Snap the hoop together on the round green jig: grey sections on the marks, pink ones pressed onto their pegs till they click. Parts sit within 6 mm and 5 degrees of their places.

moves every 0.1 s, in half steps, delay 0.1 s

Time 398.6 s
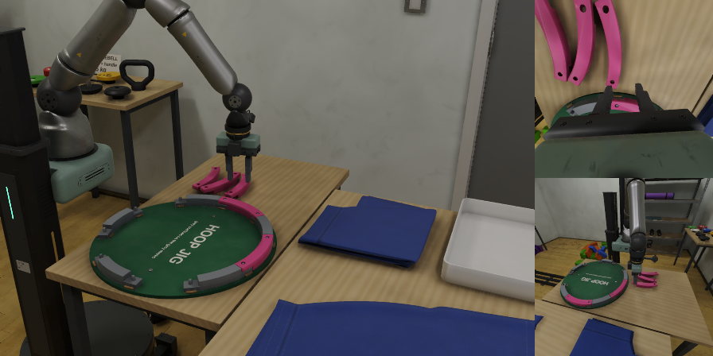C524 R480655601500600500595500469040e420529607

R491520531500528500500
R495516515501514503500
hold
R500500500500500500500
hold
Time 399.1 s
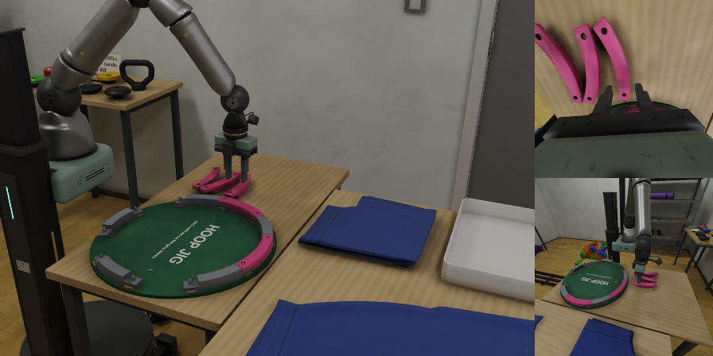C524 R478658607500600500588500452040e422529613

R500504500
R501530498
R501554498
R500552500
R500534500
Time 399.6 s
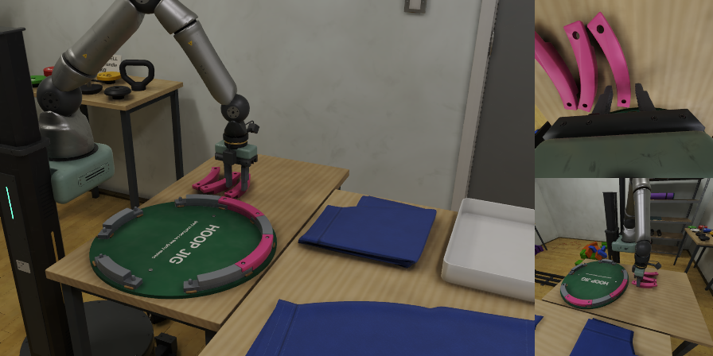C524 R478666606500600500588500452040e425533612

R500518500
hold
hold
R500498500500502500460
R500500500
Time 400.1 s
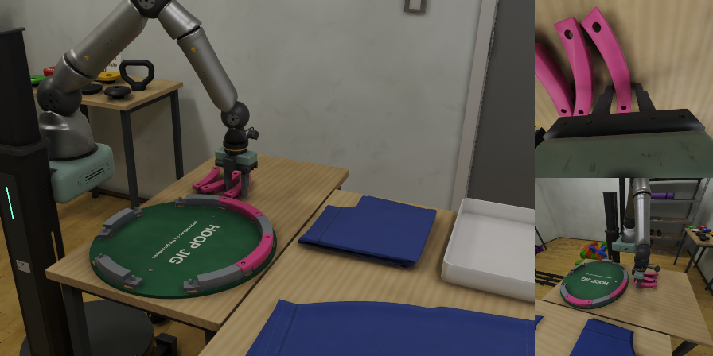C524 R478669606500600500588500452040e428536612

hold
hold
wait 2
R500470500
R498440499
R496434498501502498500
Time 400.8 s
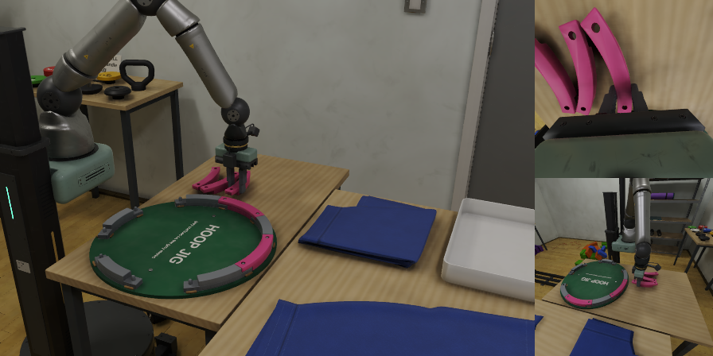C524 R478664606500600500588500452025e426534612

R492446494500508500500
R477468479500522500500
R461490467500538500500
R448500456502550501500
R439500447499558502500
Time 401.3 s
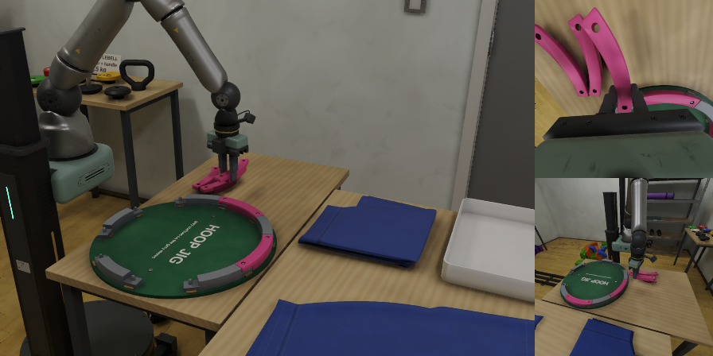C524 R471655601500600500575500434025e417526612

R436500445499562502500
R435500447500562500500
R436500445500562500500
R436500445500562500500
R436500445500562500500
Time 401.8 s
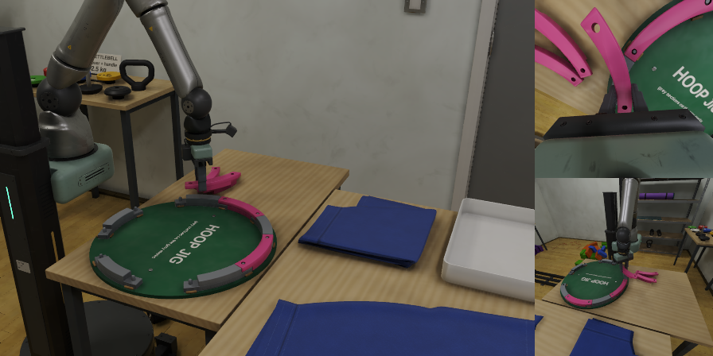C524 R454655586500600500524500403025e410521609

R436500445500562500500
R436500445499562502500
R436500445499562502500
R436500445500560500500
R436500445500560500500
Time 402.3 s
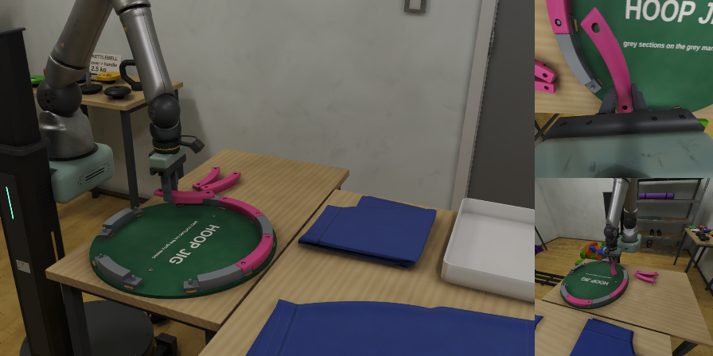C524 R436655570500600500465500406025e405518605

R436500445500562500500
R437500448500562500500
R436500445500562500500
R436500445499562502500
R436500445499562502500
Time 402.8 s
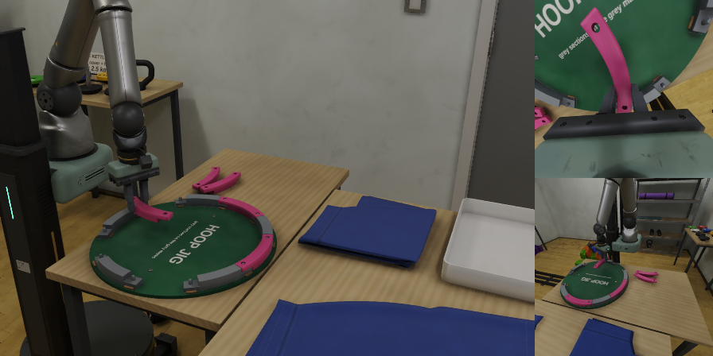C524 R418655555500600500418500443025e401518598

R438500446500560500500
R440502450500556500500
R448506456500550500500
R464520468500536500500
R477532479499522502500
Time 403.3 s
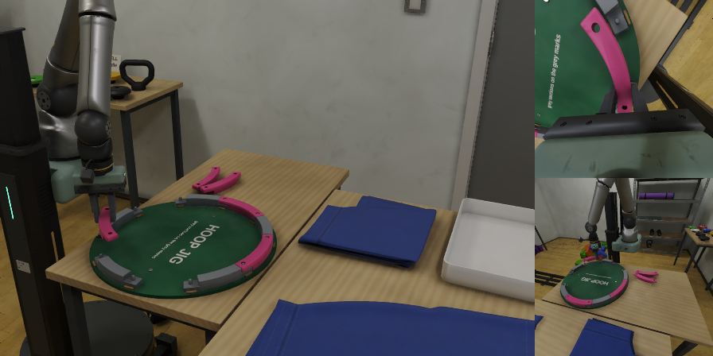C524 R402656541500600500400500493025e400520590

R489524490499510502500
hold
hold
hold
R500512500495500497500
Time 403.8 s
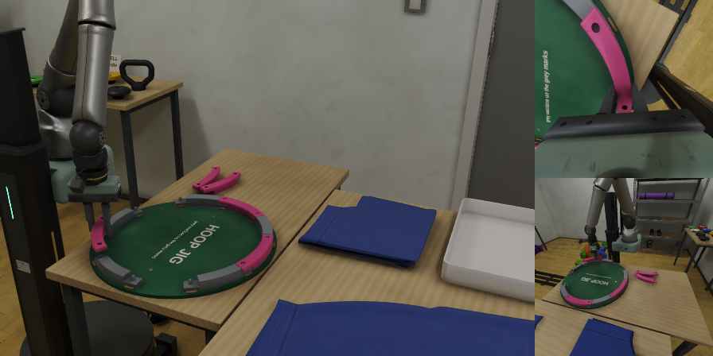C524 R400660540500600500400500500025e402523585

R501520498488502496500
R499518497
R499512502
R499508502
R499506502
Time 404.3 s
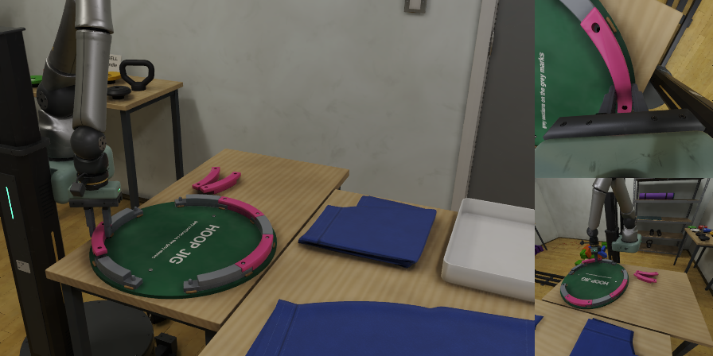C524 R400664540501600495400501501025e401524581

R499506502504500500500
R500510500508500502500
R501512498508500502500
R500510500
hold
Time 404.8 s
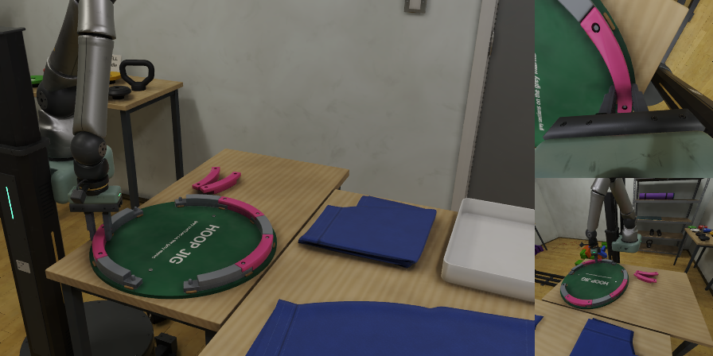C524 R399667540500600500400500501025e403526579

R500504500
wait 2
R500514500
R499522502497500501500
R498528504496500500500
R498534504
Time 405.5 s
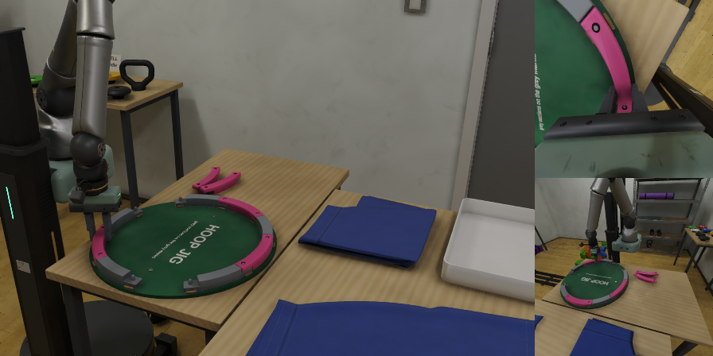C524 R399667540501600500400501500025e403527578

R498536504
R499532502
R499518502504500502500
R500504500e516508504
R500500500e514506503
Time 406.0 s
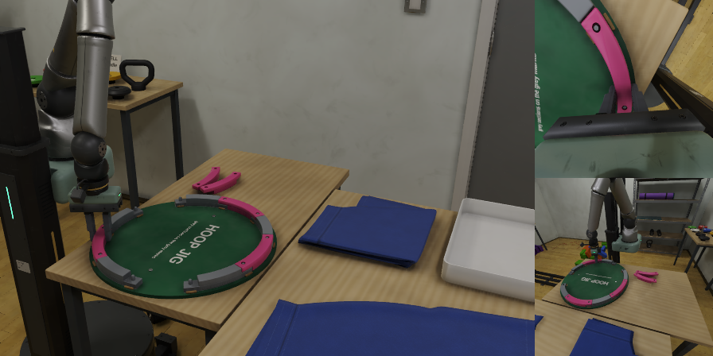C524 R399667540501600498400501500025e403526579

Re509504500
R500500500504500500500
hold
hold
R499502502502500501515
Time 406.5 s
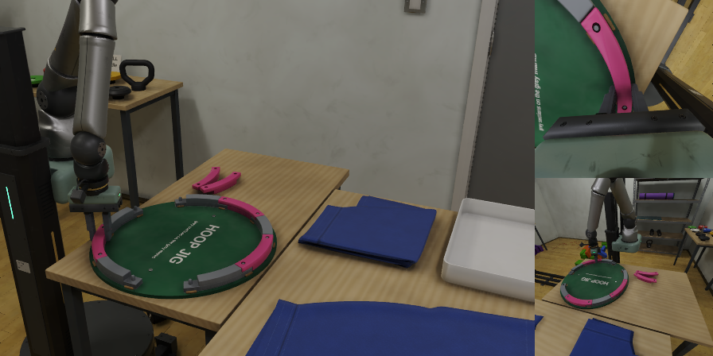C524 R399667540500600499400500500025e404527579

hold
hold
hold
hold
hold
R501470498
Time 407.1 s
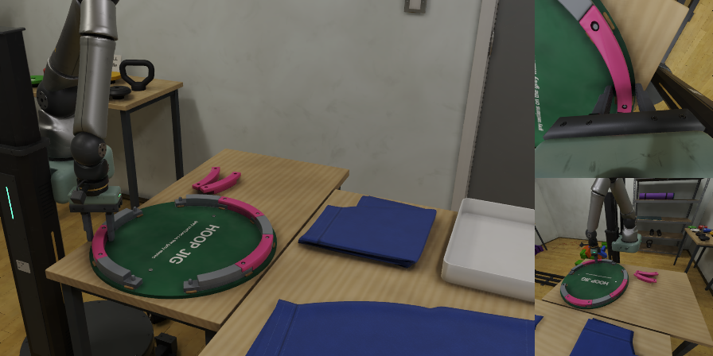C524 R399667540500600500400500500040e404527579

R502442501
R510444516500502500500
R522462531500506500495
R539480556500508500500
R551494577500512500500
